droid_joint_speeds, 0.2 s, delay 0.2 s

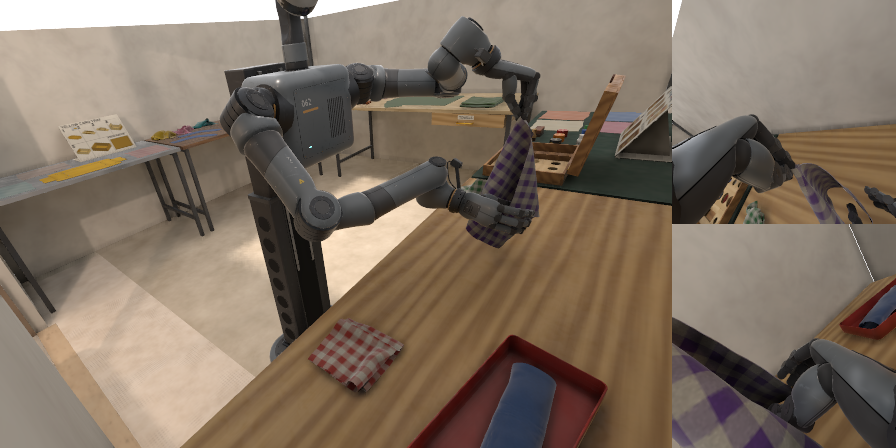R joints 44 17 -62 92 152 69 -19, 618 124 967, 71 65 -27, 68 -73 0, 37, tips 17 20 123, 26 73 124, 6 73 124, -15 73 121. L joints 63 60 -47 124 42 -112 99, 579 183 1188, 20 4 -98, -77 -62 -18, 0, tips 15 -40 123, 24 -48 124, 6 -47 124, -13 -47 121. Torso joints 706. Base. Camera 749 -716 1379, -58 66 -47, 78 61 -11

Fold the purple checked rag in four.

[0.00, 0.00, 0.00, 0.00, 0.00, 0.00, 0.00, 0.62, 0.000, 0.000, 0.000, 0.000, 0.000, 0.000, 0.000, 0.000, 0.000, 0.000, 0.000, 0.000, 0.00, 0.00, 0.00, 0.00, 0.00, 0.00, 0.00, 1.00, 0.000, 0.000, 0.000, 0.000, 0.000, 0.000, 0.000, 0.000, 0.000, 0.000, 0.000, 0.000, 0.000, 0.000, 0.000, 0.00]
